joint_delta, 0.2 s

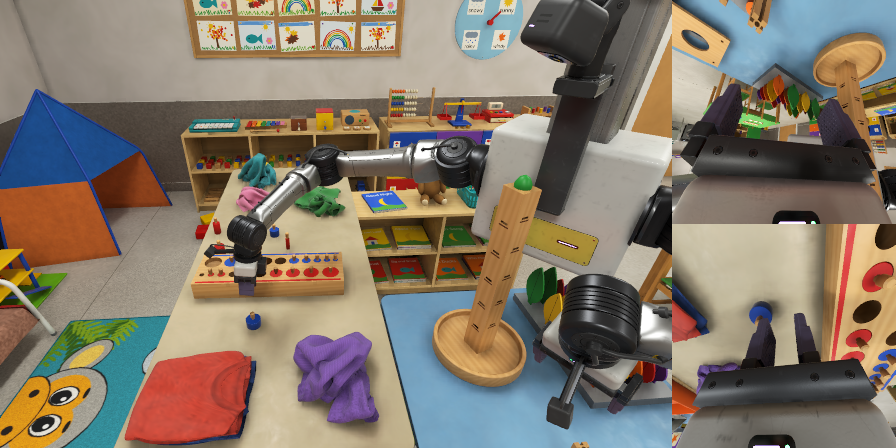R joints 57 73 -70 86 75 -74 59, 490 -558 100, 8 -8 -99, -70 -71 0, 27. L joints 92 41 -87 117 115 -102 -111, 381 162 287, -40 7 -91, -18 -98 0, 94. Torso joints 297. Base. Camera 886 141 754, -63 -59 -51, -69 73 0

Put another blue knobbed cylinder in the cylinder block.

R530457467473528486509500 L500500500500500501501500 B500500500
